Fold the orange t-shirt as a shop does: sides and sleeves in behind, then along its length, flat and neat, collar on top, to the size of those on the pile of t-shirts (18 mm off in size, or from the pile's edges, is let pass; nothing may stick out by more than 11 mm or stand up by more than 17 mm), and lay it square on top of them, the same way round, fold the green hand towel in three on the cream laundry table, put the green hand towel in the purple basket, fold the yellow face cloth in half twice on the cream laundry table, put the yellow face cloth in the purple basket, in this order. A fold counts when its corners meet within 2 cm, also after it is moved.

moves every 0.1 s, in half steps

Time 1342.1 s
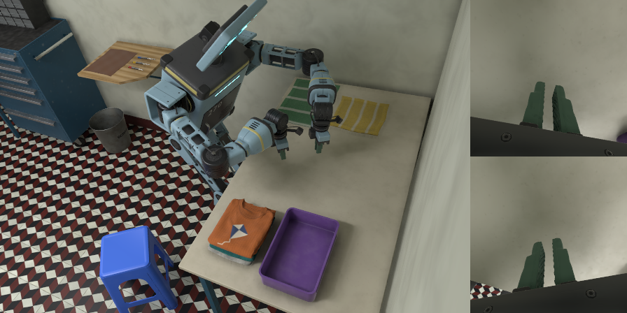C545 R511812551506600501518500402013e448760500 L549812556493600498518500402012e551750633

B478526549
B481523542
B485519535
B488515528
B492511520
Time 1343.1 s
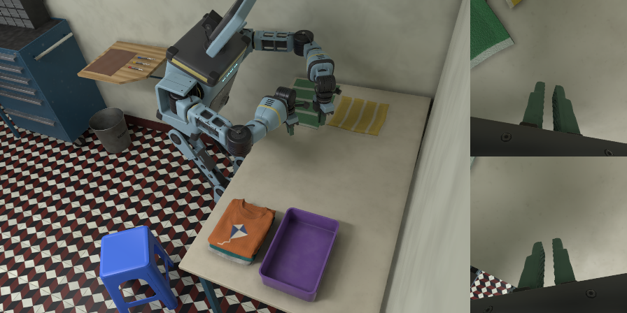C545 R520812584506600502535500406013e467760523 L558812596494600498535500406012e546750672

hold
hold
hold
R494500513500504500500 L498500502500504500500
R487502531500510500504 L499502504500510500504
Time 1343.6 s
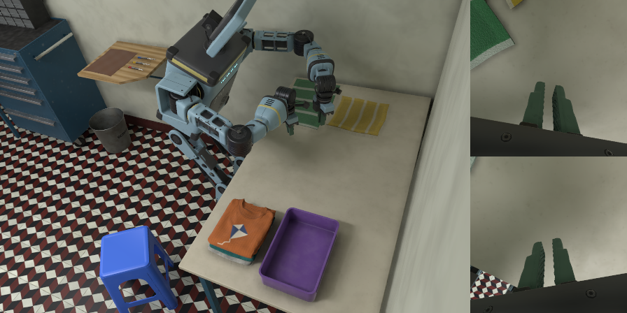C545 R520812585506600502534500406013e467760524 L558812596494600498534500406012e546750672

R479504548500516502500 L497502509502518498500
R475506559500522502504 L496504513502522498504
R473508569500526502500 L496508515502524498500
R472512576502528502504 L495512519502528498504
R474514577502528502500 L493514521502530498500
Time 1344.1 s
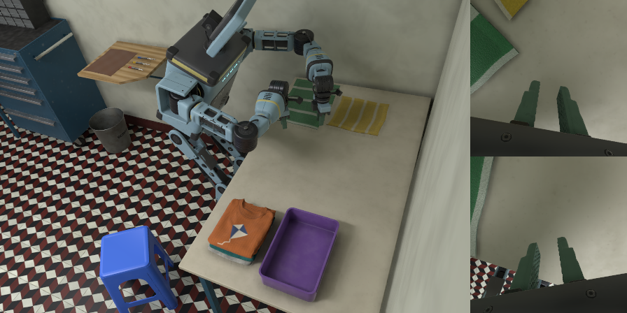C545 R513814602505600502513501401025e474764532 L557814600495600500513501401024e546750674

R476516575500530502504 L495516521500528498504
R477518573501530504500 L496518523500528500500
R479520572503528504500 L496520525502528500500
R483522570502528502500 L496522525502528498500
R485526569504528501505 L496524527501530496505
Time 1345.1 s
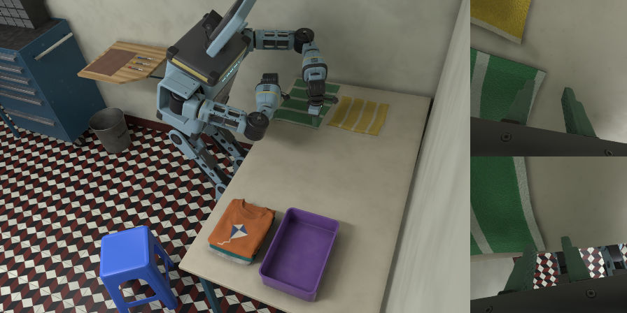C545 R504828639502600504461504408034e483777561 L554828615501600504461504408036e548755687

R499520529502512500503 L499520516502512498500
R498510514 L499510508
L498502502500502500500
L500500500
hold
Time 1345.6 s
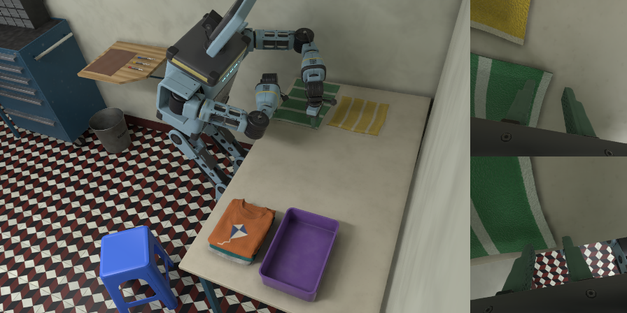C545 R503831643502600505456505410037e483779565 L554830617502600505456505411036e548756688

hold
hold
R497516505502500500500 L498514502
R494530511 L499528504502500500500
R493532509 L499532504
R497526505502500498500 L500528502502500498500
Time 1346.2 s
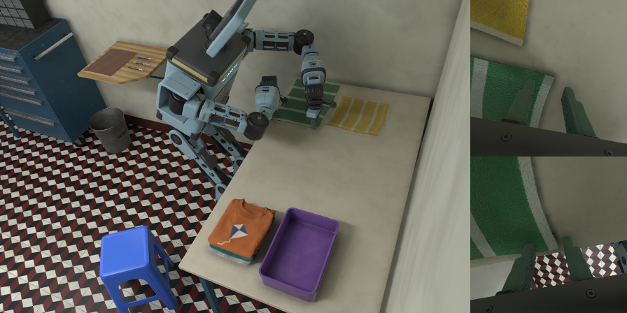C545 R502835644502600505456506410037e482781566 L554835618502600506456506411036e547759688

R500522500 L500522500
R500516498 L500514498
R500510500 L500510500
R500506500500500500494 L500506500500500500495
L500504500502500500500
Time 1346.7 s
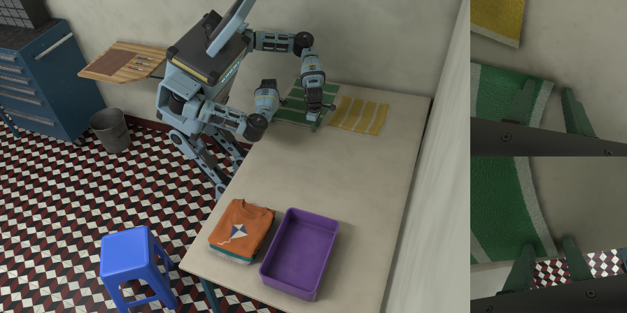C545 R502839645504600506456507410036e481783565 L554839618503600506456507411034e547761687

R500504500502500500490 L500502500502500500492
L500502500502500500500
R500504498502500500494 L500502500502500500495
Le501492494
R498506498500500500495 L500502500502500500494
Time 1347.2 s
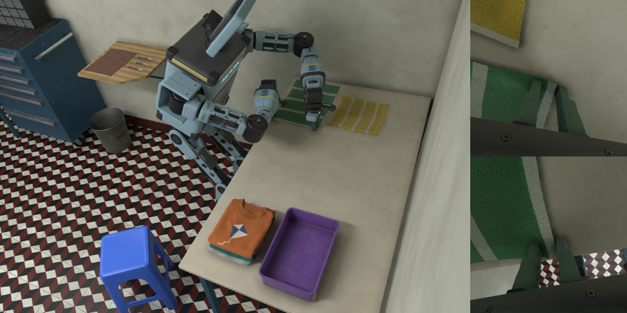C545 R502839645505600509456510411021e481783564 L554839618504600508456509411021e547760686

R498506498500500500500 L500502500
R498506498502500502495 L500504500502500498496
L500502500502500498500
R500506498500500500500 L500502502502500500500
hold
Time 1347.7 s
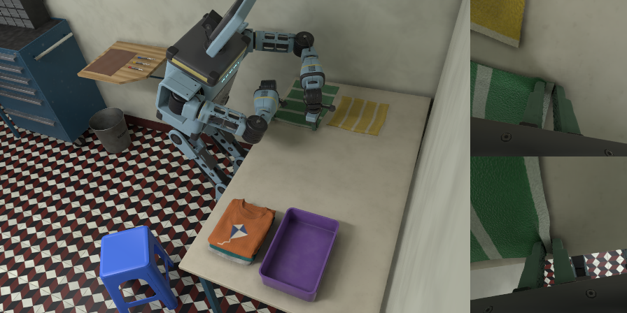C545 R502839645505599511456512411012e480783564 L554839618505599510456511411013e547759685

hold
R499506496500500502494 L502502500500500500494
R499506496500500502494 L502502500500500500494
hold
R498506498
L500504502
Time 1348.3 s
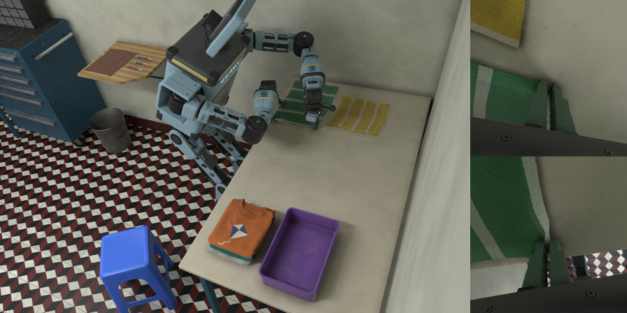C545 R502839645505599511456513411005e480784563 L554838617505599510456511411006e547759684

R500506498498500500490
hold
hold
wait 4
L500504502500500500490
hold
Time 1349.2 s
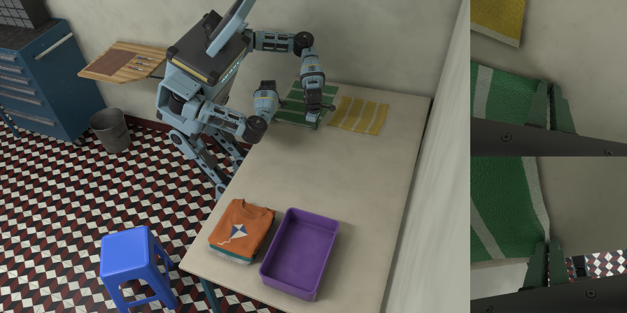C545 R502839645506599511456512411004e480784563 L554838617505599510456511411005e547759684

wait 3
R500504498
hold
hold
R497494494498500502500e498504498 L497496496
R494486489 L495486493
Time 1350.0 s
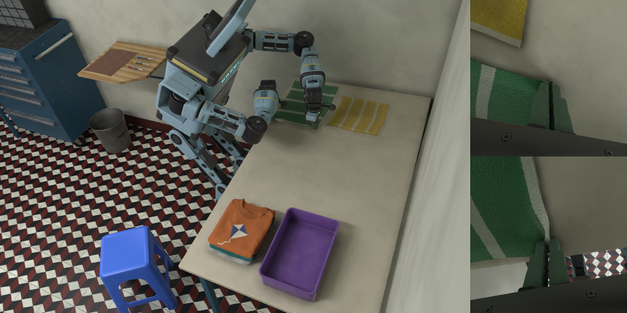C545 R502838644505599510456512411004e480784563 L554837617505599510456511411002e547758685

R491480483498500500500 L489482484
R488476474 L485476472
R479476461 L481476459
R475480449 L477480449
R475484445 L475484445
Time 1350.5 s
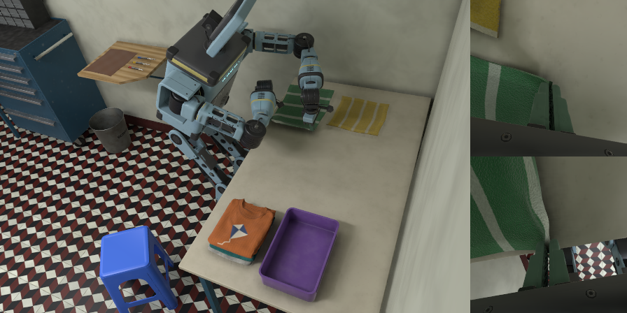C545 R497832634505599510456511411004e479782554 L549831607505599510456511411002e546757677

R475488447 L475488447498500500500
R475490447498500502500 L475490447
R475492447 L475492447498500502500
R475494447498500502500 L475494447
R475494447496500501500 L475494447498500500500
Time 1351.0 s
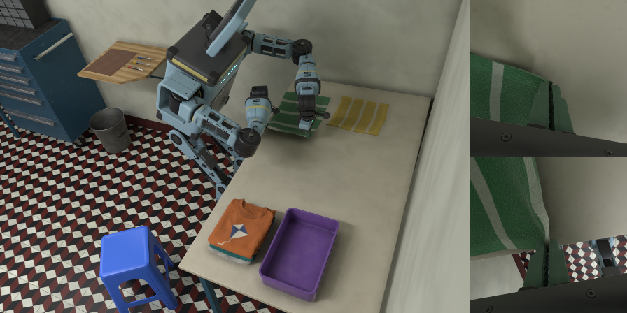C545 R491829619504600509455510411004e473780540 L542829592504600509456509411002e543757664

R475494447 L475494447
R473494448 L475494447498500500500
R475494445498498502500 L475494447496500501500
R475492447 L475492447
R475490447496500503500 L475490447498500500500
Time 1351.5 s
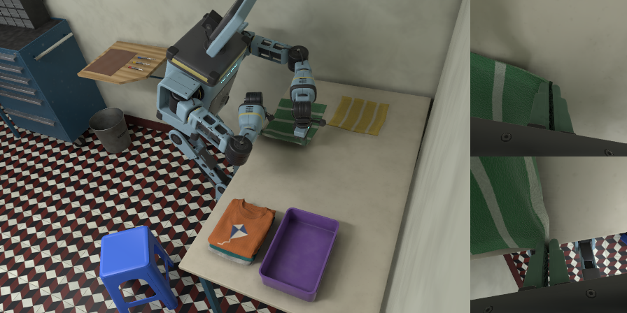C545 R484827605504600507456508411004e464777527 L536827578504600506456507410002e537758651

R475488447494500503500 L475488447496500503500
R477484447494500503500 L477484445494500503500
R477480445494500503500 L477480445494500503500
R477478447494500503500 L477476445494500501500
R479476449494500503500 L477474449494500501500
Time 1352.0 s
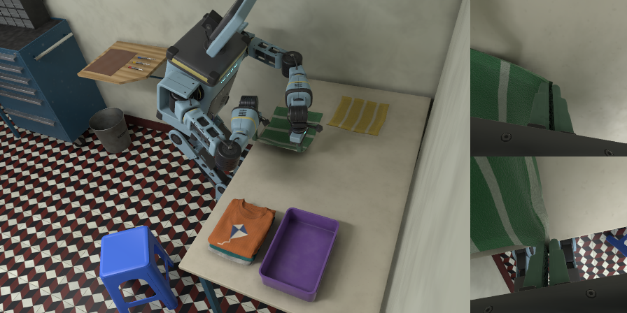C545 R478822590502600503456503410004e454771516 L529822563502600502456503410002e529757639

R482472454494500503500 L482472454494500503500
R485468460494500503500 L487470460494500503500
R490462463495500505500 L490462465494500503500
R491456467493500505500 L493456469492500503500
R494454475492500503500 L495454472492502503500
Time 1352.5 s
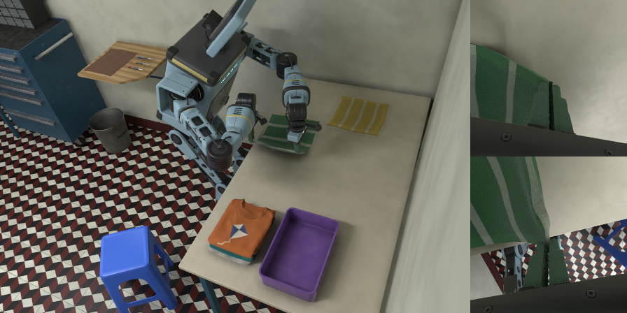C545 R475812579499600497456497410004e448763509 L526811553499600496456496410002e522752631

R497456480492500503500 L496456478494500503500
R500464486 L497464484496500503500
R500472490496500503500 L500472490496500503500
R499486494 L501486496
hold
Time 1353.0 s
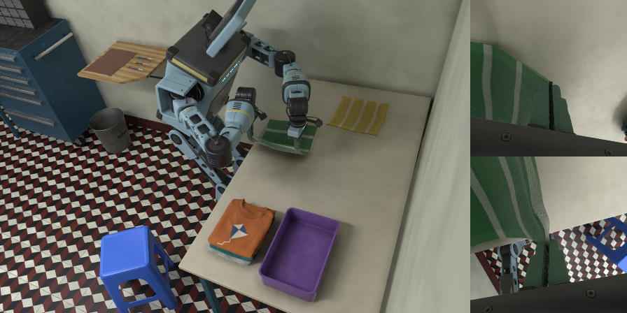C545 R475804576497600494456493411004e448758508 L526804550497600494456493410002e520748629

hold
hold
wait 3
R500508502 L500508502
R503516504498498500500 L503516506500498500500
R503522506 L506522511
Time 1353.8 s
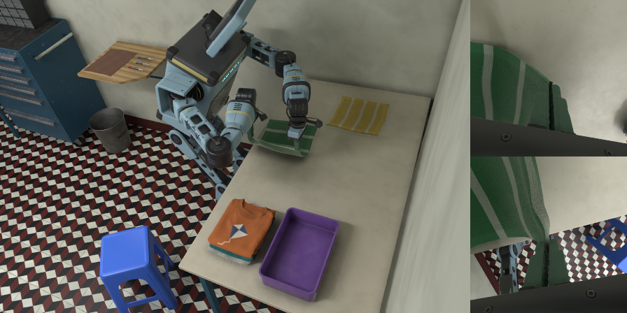C545 R475807577497600494456493410004e448759508 L526806550497600494457493410002e521749630

R506524509500496500500 L509526515500496500500
R506526513500496500500 L509526521498496500500
R507524519498496502500 L510524527496496501500
R508518527496496503500 L513520532
R511516531e539494526 L514516536496498503500
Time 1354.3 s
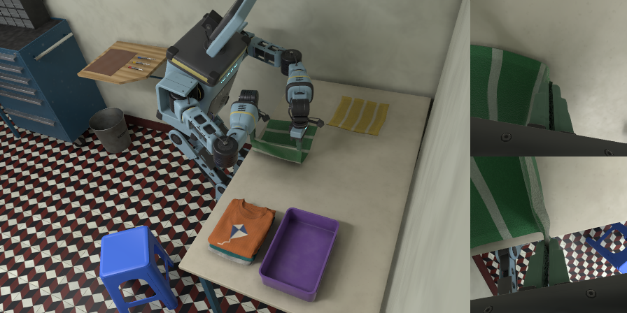C545 R477813582496600492460491409004e453763512 L529812557497600492459491409002e528753637

R511518531496498501500e543482527 L514516536496496503500
R511518529494498501500e541490530 L514518534494496503500
R511518529494498503500e538504532 L513520532494498503500
R511520529494498503500 L513520532494500503500
R511522529494498503500 L513524530494498503500
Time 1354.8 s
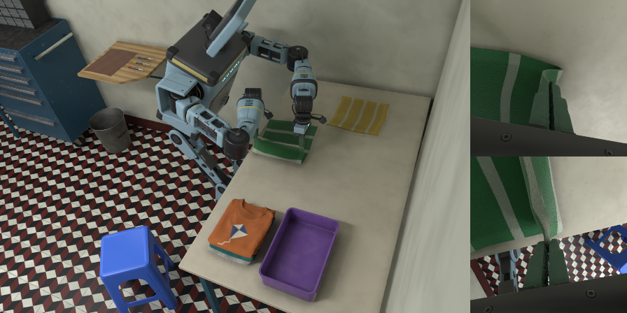C545 R480818590495599487461486409004e464762521 L533818567495599487461486409002e536756649

R513522528494498503500 L513522530494498503500
R512524526494498503500 L513522530494498503500
R510524527494498503500 L513524528494498503500
R511524529494500503500e530498538 L513524528494500503500e514508536
R511526529494500501500e533486539 L511526529494500503500
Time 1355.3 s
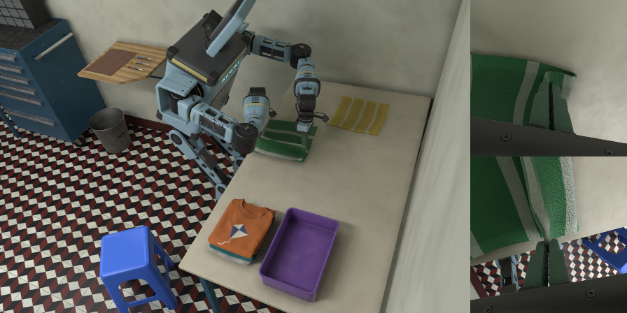C545 R483825598492598482462480409004e472765531 L536824575492598482463481409002e541760660

R513524528494500501500e530492538 L511524529494500501500
R511526529494500503500 L511528531494500501500
R511526529494500503500 L513526528494500503500
R511526529494500503500 L512526526494500503500
R510524525494500503500 L510524525494500503500
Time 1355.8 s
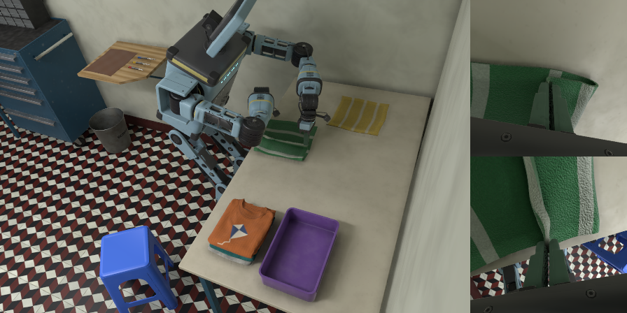C545 R486832606490597477463475411004e479767542 L539832583491597477463475410002e543765670

R508522523 L510522523
R505516517496498501500 L507516517496500501500
R504512512 L504512512496500501500
R503506506498500500500
hold
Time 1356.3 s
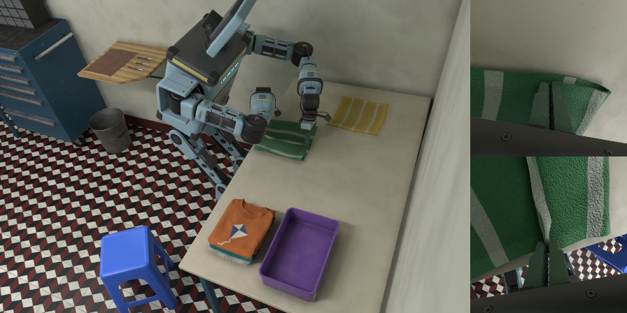C545 R487835610490596475463473411004e481769548 L540835586490596475463473411002e544767675

R500500500
L500500500
hold
R497498496 L503498506
R494496491 L506498509
R494498491 L508500511
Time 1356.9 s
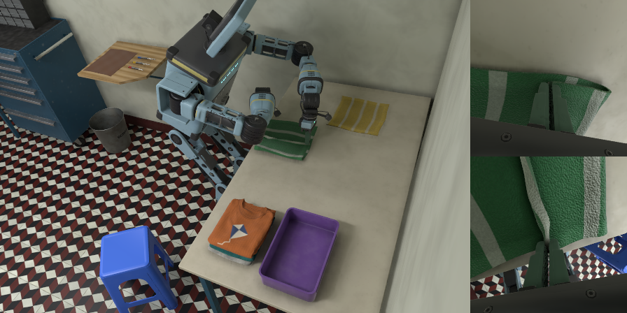C545 R486835608490596475463473411004e481769547 L541835588490596475463473411002e544767676

R497504492 L506502511
R497506494 L503504508
R498506498500500502510 L502506502500500500510
R500504500500500502508
R500502502500500500509 L500502502500500500514
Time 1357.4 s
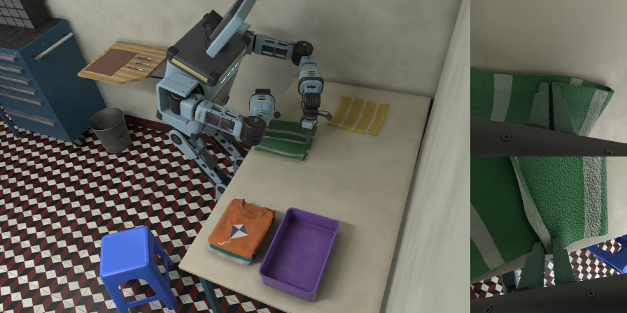C545 R486836608489596475464473411012e480769546 L542836589490596475463473411002e545767678

R503502506 L503502508
R506502511 L506502511500500500516
R509500517 L509500517
R511500520504500499504 L511500520502500500500
R514500524 L514500524504500499500
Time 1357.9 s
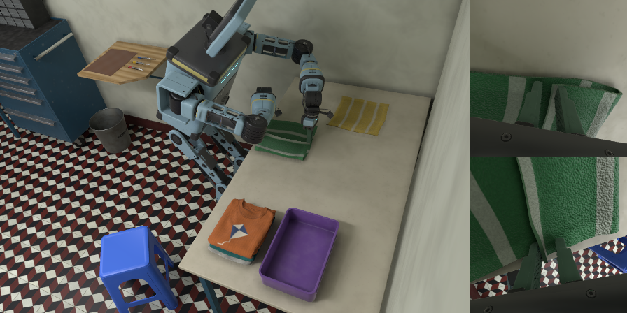C545 R488836612490597476463474411020e481770549 L544836593490597476463474411018e545767681

R514498526504500497504 L514498526506500497506
R515492530508500497500 L515492530508500497500
R515486530510500496504 L515486528508500497504
R515476528510500496500 L517476528510500496500
R514468526511500494504 L515468528512500496504
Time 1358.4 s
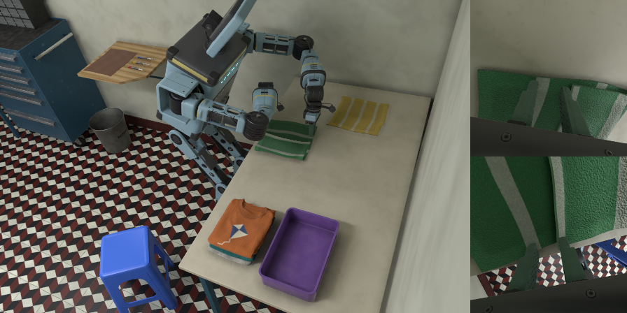C545 R492832620493598483463482409032e483769552 L548832601493598483463482409032e546764685

R514466526511500494500 L512466526511500494500
R512472522510500496500 L512474522509500494500
R509484515 L508486513
hold
L500500500
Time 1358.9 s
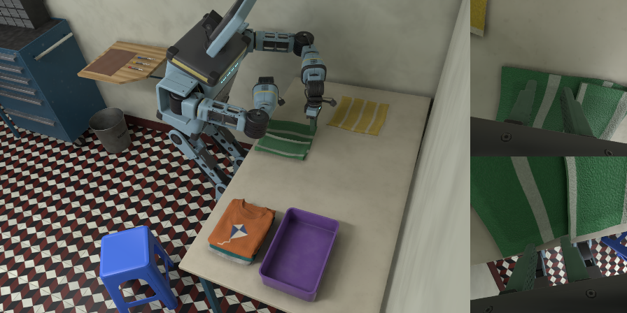C545 R495827624495599489462488408032e484767553 L550827605496599488462488408032e547760687

hold
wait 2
R491512481496500501506 L484510476498500502506e497504480
R482524464494500503508 L468522451494500503508e494512461
R479532459494500503500 L459532438494500503500e490520449
R482534462494500501500 L462534439494500503500
